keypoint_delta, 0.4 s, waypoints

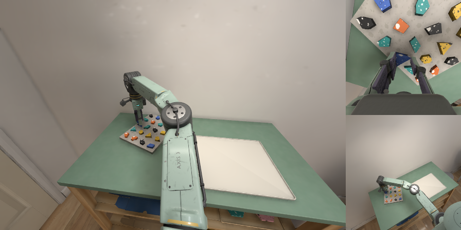R -196 431 615, 0 100 -1, 36 -1 -93, 35. Base. Camera 491, 0 54 84, 100 0 0

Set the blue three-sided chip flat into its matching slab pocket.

R497509504503499497497501507 B500500500
